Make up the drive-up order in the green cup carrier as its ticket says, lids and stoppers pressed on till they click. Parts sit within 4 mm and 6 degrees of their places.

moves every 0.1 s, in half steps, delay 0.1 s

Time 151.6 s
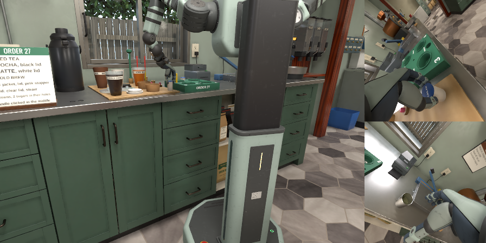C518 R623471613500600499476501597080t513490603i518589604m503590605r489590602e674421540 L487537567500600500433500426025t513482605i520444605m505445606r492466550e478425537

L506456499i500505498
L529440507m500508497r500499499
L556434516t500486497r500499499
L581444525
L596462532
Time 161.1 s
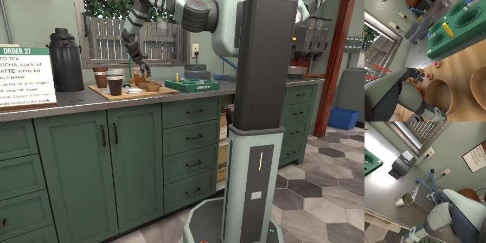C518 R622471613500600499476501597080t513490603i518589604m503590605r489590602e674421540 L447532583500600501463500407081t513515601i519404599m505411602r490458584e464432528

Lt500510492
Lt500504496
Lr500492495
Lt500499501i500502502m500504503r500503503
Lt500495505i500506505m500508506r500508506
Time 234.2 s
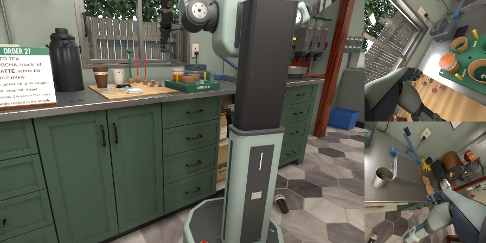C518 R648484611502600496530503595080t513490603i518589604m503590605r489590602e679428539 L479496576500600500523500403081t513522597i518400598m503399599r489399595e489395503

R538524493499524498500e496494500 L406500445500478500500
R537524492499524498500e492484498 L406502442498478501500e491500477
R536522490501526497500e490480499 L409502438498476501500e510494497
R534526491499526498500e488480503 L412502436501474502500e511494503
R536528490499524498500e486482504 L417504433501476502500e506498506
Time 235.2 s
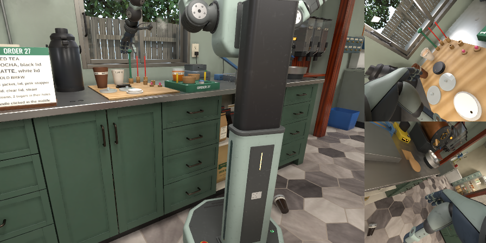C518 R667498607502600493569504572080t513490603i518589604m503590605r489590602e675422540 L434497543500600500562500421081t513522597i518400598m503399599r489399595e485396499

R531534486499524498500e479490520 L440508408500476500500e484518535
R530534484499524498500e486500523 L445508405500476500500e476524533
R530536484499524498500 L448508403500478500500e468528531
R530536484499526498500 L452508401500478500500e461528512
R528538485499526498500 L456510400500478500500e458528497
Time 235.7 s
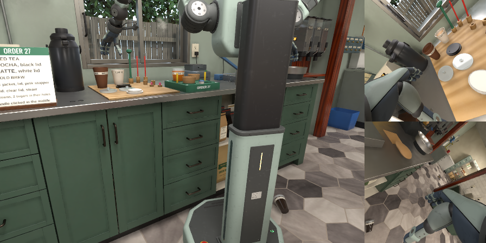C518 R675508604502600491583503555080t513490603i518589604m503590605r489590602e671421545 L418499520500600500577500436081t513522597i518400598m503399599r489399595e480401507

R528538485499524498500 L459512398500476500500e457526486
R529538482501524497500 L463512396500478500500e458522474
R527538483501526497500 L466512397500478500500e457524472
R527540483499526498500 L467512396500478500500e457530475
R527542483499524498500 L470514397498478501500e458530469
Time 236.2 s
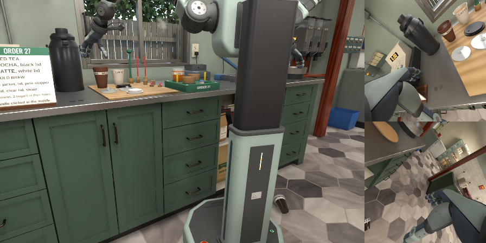C518 R683518600502599490594502534080t513490603i518589604m503590605r489590602e670426550 L408502494500600500588500453081t513522597i518400598m503399599r489399595e469407502

R527542483499524498500 L473514397498478501500e459536471
R527540483499524498500 L475514396500478500500e460536466
R526540482499524498500 L476516395500478500500e459542464
R523536484500522500500 L480516398500478500500e461544463
R521534485500520500500 L482516401500478500500e463548466
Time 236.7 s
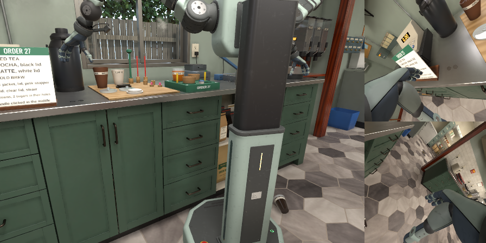C518 R690529596501599489599500513080t513490603i518589604m503590605r489590602e670433556 L400505467500600500596500471081t513522597i518400598m503399599r489399595e458417493

R519528489500516500500 L483512414500482500500e470544469
R515524491499512498500 L487510428500486500500e479534469
R510518494500510500500 L491508447501490502500e486524473
R509512495500508500500 L493506462499492503500e491518485
L496502479e493514497
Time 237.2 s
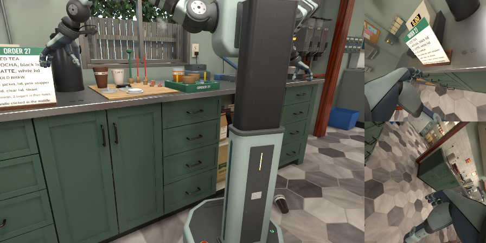C518 R694536594500599488600500499080t513490603i518589604m503590605r489590602e670438560 L396509447500600501599500486081t513522597i518400598m503399599r489399595e451427484

R502502496 L499500491500498500500
L502498499
hold
hold
hold
R503500498
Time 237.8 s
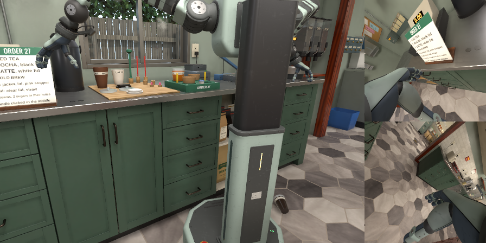C518 R694537593500599488600500497080t513490603i518589604m503590605r489590602e670439560 L396509444500600500599500488081t513522597i518400598m503399599r489399595e450429483

hold
hold
R502500499
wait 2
Le504492495
Le512478486
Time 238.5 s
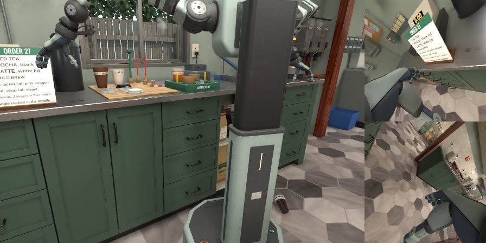C518 R694537593500599488600500497080t513490603i518589604m503590605r489590602e670439560 L396509444500600500599500488081t513522597i518400598m503399599r489399595e450429483

Le519468477
Le520466471
Le522468470
Le522472470
Le517480478
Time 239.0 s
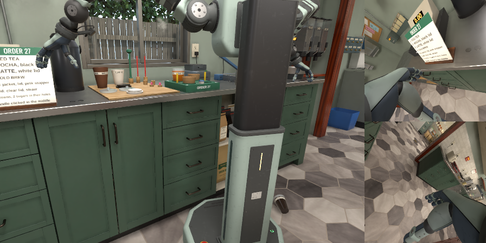C518 R694537593500599488600500497080t513490603i518589604m503590605r489590602e670439560 L396509444500600500599500488081t513522597i518400598m503399599r489399595e454422477

hold
hold
hold
Ri500501500
Rt500495498i500506497m500503498r500501500
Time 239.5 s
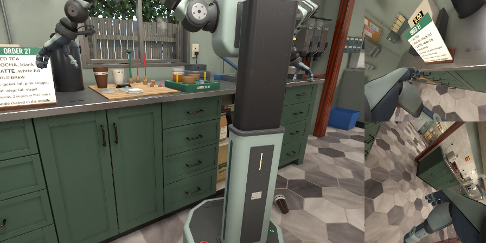C518 R694537593500599488600500497080t513490603i518589604m503590605r489590602e670439560 L396509444500600500599500488081t513522597i518400598m503399599r489399595e456419474

Rt500488494i500513493m500510495r500506497
Rt499483489i500519487m500516490r500510494
Rt499484488i500517488m500517489r500517488
Rt500489491i500513489m500513490r500513491
Rt501495495i500505495m500507494r500510493
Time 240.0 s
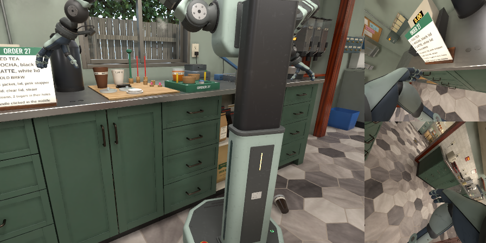C518 R694537593500599488600500497080t512472593i518607593m503606595r489603594e670439560 L396509444500600500599500488081t513522597i518400598m503399599r489399595e456419474

Rt501498497r500506495
hold
L501500497
R502504499 L501504497
R502510499e500512500 L501510497e502510499
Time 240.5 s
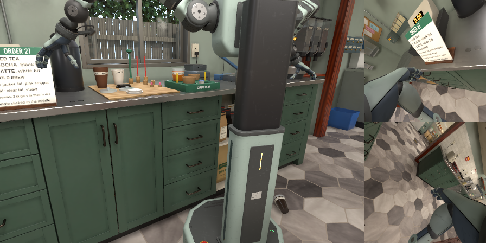C518 R694537593500599488600500497080t513469589i518610590m503611591r489611588e670439560 L396509444500600500599500488081t513522597i518400598m503399599r489399595e456419474

R501518497e500520500 L502518499e503518501
R501524497e500528500 L502524499e501526502
R502530499e500532500 L502530499e501532502
R502538499e500538500 L501538497e501538502
R501542497e498544501 L501542497e500542500
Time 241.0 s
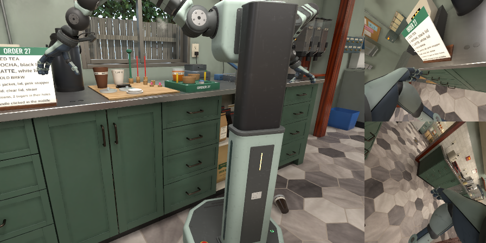C518 R695544593500599488600500497080t513469588i518610590m503611591r489611588e670445560 L396516444500600500599500488081t513522597i518400598m503399599r489399595e456425474

R499548498e498546504 L501548497e498546501
R499554498e499550505 L502554499e497550499
R502550499e498550504 L502552499e497548499
R502544499e500544500 L501542497e500542500
R502540499e500542500 L501538497e501540502
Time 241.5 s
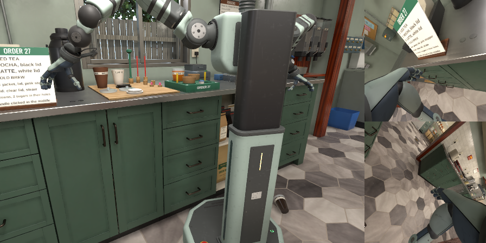C518 R694556593500599488600500497080t513469588i518610590m503611591r489611588e669457561 L396529444500600500599500488081t513522597i518400598m503399599r489399595e456437474

R501540497e500542500 L501540497e501540502
R501542497e500542500 L502542499e501542502
R502542499e500544500 L502544499e501542502
R502544499e498544501 L502544499e500544500
R502542499e500544500 L501540497e501542502
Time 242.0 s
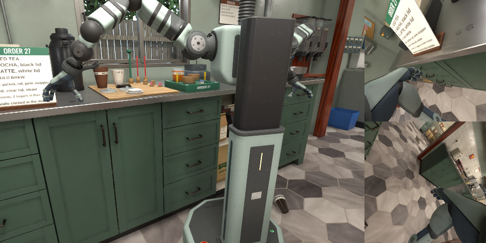C518 R694568593500599488600500497080t513469588i518610590m503611591r489611588e669468560 L396540444500600500599500488081t513522597i518400598m503399599r489399595e456448474

R501542497e500544500 L501542497e500542500
R501542497e500542500 L501542497e500542500
R501540497e498542501 L500542500e501542502
R500542500e498544501 L500542500e501544502
R500546500e498548501 L502546499e501546502
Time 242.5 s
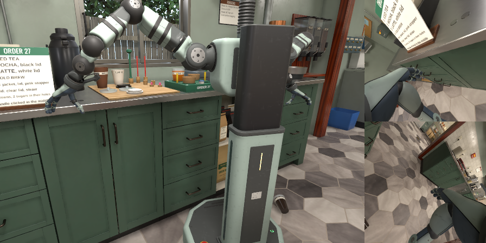C518 R694579593500599488600500497080t513469588i518610590m503611591r489611588e669479560 L396551444500600500599500488081t513522597i518400598m503399599r489399595e456459474

R502546499e500548500 L501544497e501546502
R502546499e500546500 L501544497e500546500
R501544497e500544500 L501542497e501542502
R501546497e501546502 L502546499e498544501
R502540499e500542500 L502540499e501540502
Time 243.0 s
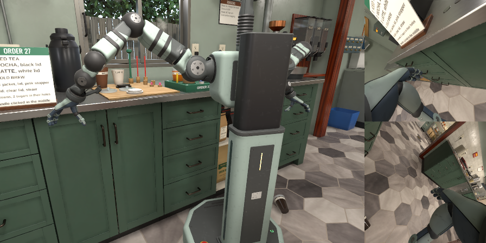C518 R694591593500599488600500497080t513469588i518610590m503611591r489611588e669491561 L396563444500600500599500488081t513522597i518400598m503399599r489399595e456471474

R502542499e500542500 L502542499e500542500
R500540500e498542501 L501540497e500542500
R501540497e500542500 L501542497e500542500
R502542499e500542500 L501542497e500542500
R501542497e500542500 L502542499e501542502
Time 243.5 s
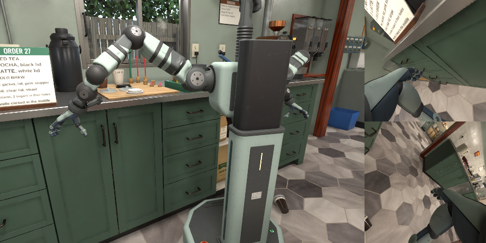C518 R694602593500599488600500497080t513469588i518610590m503611591r489611588e669502561 L396574444500600500599500488081t513522597i518400598m503399599r489399595e456482474

R500542500e500544500 L500542500e501542502
R500542500e500544500 L500542500e501542502
R502544499e498544501 L501542497e500542500
R501542497e498542501 L501542497e501542502
R501542497e500544500 L502544499e501544502
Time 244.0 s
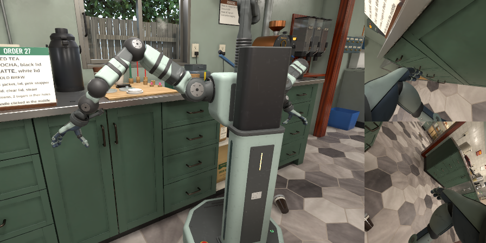C518 R694613593500599488600500497080t513469588i518610590m503611591r489611588e669514561 L396585444500600500599500488081t513522597i518400598m503399599r489399595e456494474

R502544499e500546500 L502544499e501544502
R502544499e500546500 L502542499e501544502
R500546500e498546501 L499544498e500544500
R499544498e500544500 L499544498e500544500
R499542498e500544500 L502542499e500542500
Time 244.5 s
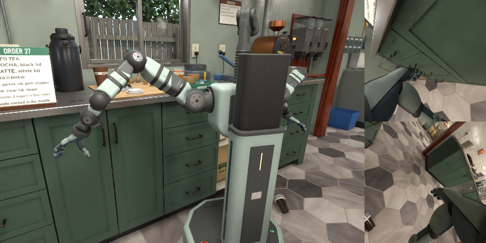C518 R694625593500599488600500497080t513469588i518610590m503611591r489611588e669525561 L396597444500600500599500488081t513522597i518400598m503399599r489399595e456505474

R502540499e500542500 L502542499e501542502
R502538499e499540498 L502538499e502540503
R502532499e502538496 L499532498e505538504
R501526497e502532496 L501524497e504530502
R501518497e500522500 L501518497e501520502
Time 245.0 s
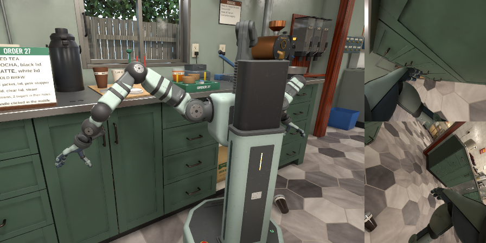C518 R694635593500599488600500497080t513469588i518610590m503611591r489611588e670536560 L396607444500600500599500488081t513522597i518400598m503399599r489399595e456516474

R500512500e498512501 L502512499e498510501
hold
hold
hold
hold
R502506499e500508500 L501506497e501508502
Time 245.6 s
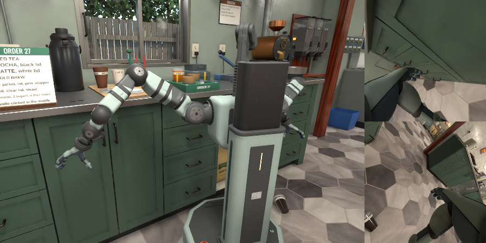C518 R694637593500599488600500497080t513469588i518610590m503611591r489611588e670539560 L396609444500600500599500488081t513522597i518400598m503399599r489399595e456519474

R502514499e500514500 L501514497e501514502
R501520497e498522501 L500520500e501520502
R499526498e498526501 L500526500e501526502
R500534500e500534500 L502534499e501534502
R500538500e500540500 L502540499e500540500
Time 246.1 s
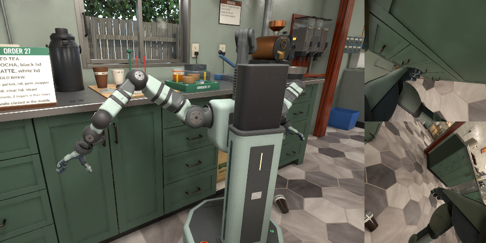C518 R694642593500599488600500497080t513469588i518610590m503611591r489611588e670543560 L396614444500600500599500488081t513522597i518400598m503399599r489399595e456523474

R502544499e501546502 L502544499e500544500
R501552497e499548503 L499550498e497548499
R502554499e499550505 L499554498e496550498
R500546500e498546504 L500548500e499544498
R500544500e498544501 L502544499e500542500
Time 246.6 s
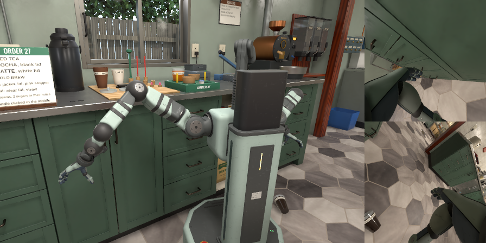C518 R695655593500599488600500497080t513469588i518610590m503611591r489611588e669555560 L396627444500600500599500488081t513522597i518400598m503399599r489399595e456535474

R500544500e500544500 L502542499e501542502
R502544499e500544500 L501542497e501544502
R502542499e500544500 L499542498e501544502
R499542498e500544500 L500542500e501544502
R499544498e500546500 L502544499e501544502
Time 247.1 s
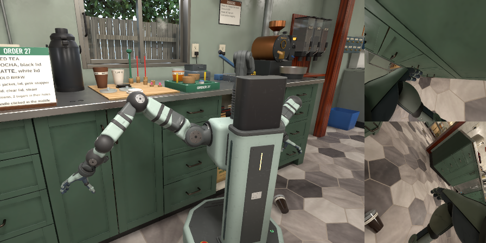C518 R695666593500599488600500497080t513469588i518610590m503611591r489611588e669567561 L396638444500600500599500488081t513522597i518400598m503399599r489399595e456547474

R502546499e500546500 L502546499e500546500
R502546499e500546500 L501546497e500546500
R500544500e500546500 L500544500e500544500
R500546500e498546501 L500544500e500544500
R502544499e500544500 L500544500e501544502
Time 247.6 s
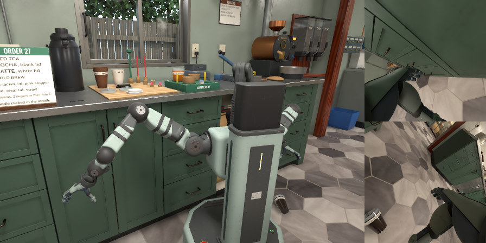C518 R694678593500599488600500497080t513469588i518610590m503611591r489611588e669578560 L396650444500600500599500488081t513522597i518400598m503399599r489399595e456558474

R501546497e500546500 L502546499e498546501
R499542498e500544500 L501542497e498544501
R500542500e500542500 L501542497e500542500
R500540500e500542500 L500540500e501540502
R500540500e500542500 L500540500e501540502
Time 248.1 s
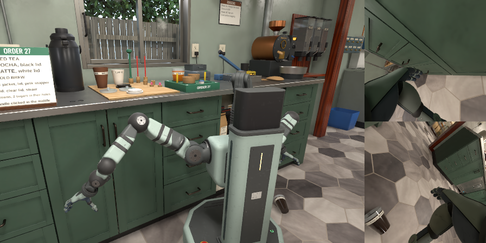C518 R694690593500599488600500497080t513469588i518610590m503611591r489611588e669590561 L396662444500600500599500488081t513522597i518400598m503399599r489399595e456570474

R502540499e500542500 L500540500e501540502
R502542499e498542501 L501544497e500542500
R500542500e498542501 L502542499e500542500
R500540500e500542500 L502540499e501540502
R500542500e500544500 L500540500e501542502
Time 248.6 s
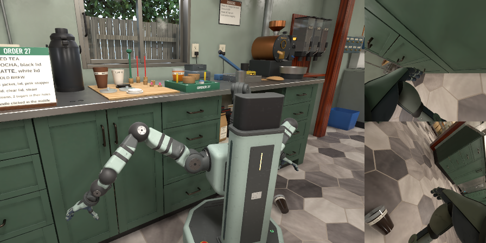C518 R694700593500599488600500497080t513469588i518610590m503611591r489611588e669601561 L396673444500600500599500488081t513522597i518400598m503399599r489399595e456581474

R502544499e500544500 L499544498e500544500
R499544498e498544501 L499544498e500544500
R499542498e500544500 L502542499e501542502
R500542500e500544500 L502540499e501542502
R502544499e500544500 L500542500e501542502
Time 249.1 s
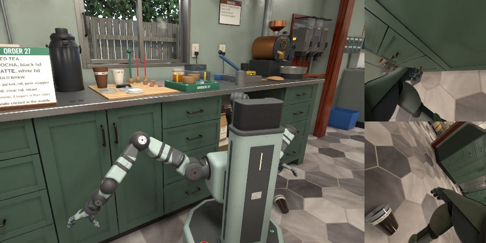C518 R694712593500599488600500497080t513469588i518610590m503611591r489611588e669612561 L396684444500600500599500488081t513522597i518400598m503399599r489399595e456592474

R502544499e500544500 L500544500e500544500
R500542500e500544500 L500542500e500542500
R500542500e500542500 L502542499e500542500
R500542500e500542500 L500542500e500542500
R500540500e500542500 L500542500e501542502
